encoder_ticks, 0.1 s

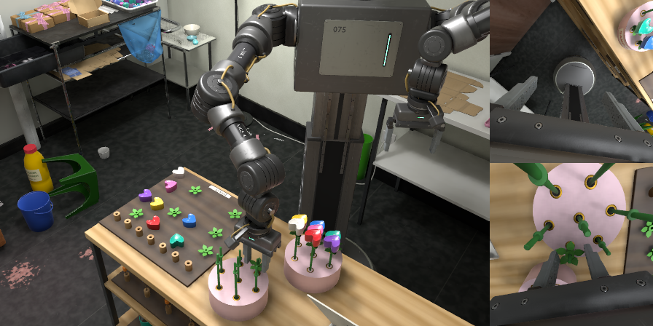R joints 84 23 -111 66 -67 4 -15, 609 -260 107, 0 0 -100, -50 -87 0, 42. L joints 127 14 -120 136 -51 12 -153, 364 131 321, 0 0 -100, 0 -100 0, 110. Torso joints 894. Camera 1430 -232 1043, -80 -6 -60, -7 100 0
3005,2305,789,2793,1285,2096,1875,42,3493,2208,677,3599,1467,2180,302,110,894

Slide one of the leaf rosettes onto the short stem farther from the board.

3004,2305,788,2792,1287,2096,1872,52,3493,2208,677,3599,1467,2180,302,110,894
